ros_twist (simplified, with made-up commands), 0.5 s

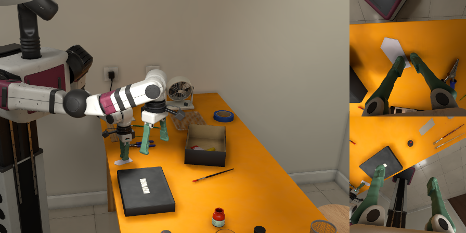R 535 49 1102, 0 0 -100, 0 -100 0, 100. L 137 393 776, 1 -1 -100, -84 53 -2, 14. Camera 1253 -1008 1761, -48 78 -40, 84 53 3

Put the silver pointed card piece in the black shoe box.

right_twist: {linear: {x: 0.000, y: 0.000, z: 0.000}, angular: {x: 0.00, y: 0.00, z: 0.00}}
right_gripper: {position: 0.100}
left_twist: {linear: {x: -0.046, y: -0.024, z: 0.000}, angular: {x: 0.01, y: -0.01, z: -0.09}}
left_gripper: {position: 0.014}
